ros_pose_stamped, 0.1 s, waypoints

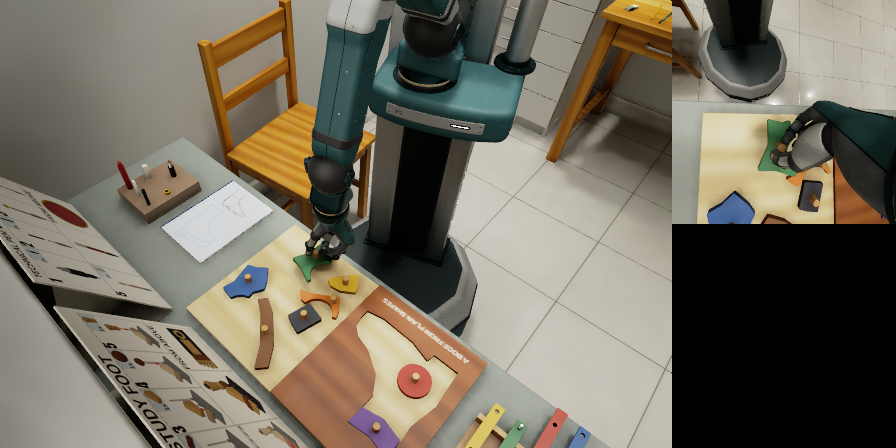R 451 -97 58, 29 -53 -80, -38 70 -60, 0, tips 17 38 123, 18 60 108, 6 43 74. Base. Camera 975 164 814, -61 -25 -75, -38 93 0
pose: {position: {x: 0.4514, y: -0.0971, z: 0.0583}, orientation: {x: -0.235, y: 0.919, z: -0.308, w: 0.079}}
gripper: {position: 0.0000}
thumb: {thumb_x: 0.0168, thumb_y: 0.0382, thumb_z: 0.1231}
index: {index_x: 0.0184, index_y: 0.0603, index_z: 0.1081}
middle: {middle_x: 0.0062, middle_y: 0.0433, middle_z: 0.0744}
base: {forward: 0.0000, left: 0.0000, turn_left: 0.000}

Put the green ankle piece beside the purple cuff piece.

pose: {position: {x: 0.4512, y: -0.0969, z: 0.0749}, orientation: {x: -0.236, y: 0.919, z: -0.307, w: 0.078}}
gripper: {position: 0.0004}
thumb: {thumb_x: 0.0178, thumb_y: 0.0415, thumb_z: 0.1220}
index: {index_x: 0.0185, index_y: 0.0591, index_z: 0.1076}
middle: {middle_x: 0.0062, middle_y: 0.0435, middle_z: 0.0749}
